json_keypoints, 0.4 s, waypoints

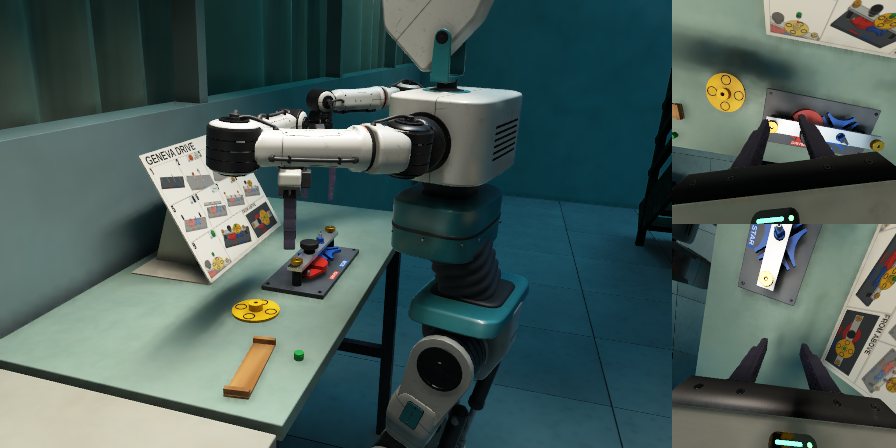R 458 -110 127, 0 1 -100, 91 41 1, 60. L 335 197 111, 0 0 -100, 55 -84 0, 54. Base. Camera -357 1173 541, 48 -82 -31, -86 -51 3
{"right": {"points": [457.8, -110.7, 246.7, 421.5, -126.1, 126.4, 494.9, -93.4, 126.9]}, "left": {"points": [335.0, 197.4, 231.3, 355.8, 166.2, 111.5, 315.1, 228.1, 111.2]}, "base": [0.0, 0.0, 0.000]}

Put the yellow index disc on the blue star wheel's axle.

{"right": {"points": [457.3, -110.7, 246.7, 421.2, -126.3, 126.4, 494.6, -93.7, 126.9]}, "left": {"points": [311.9, 348.8, 185.0, 330.5, 318.6, 64.9, 294.5, 379.8, 65.0]}}
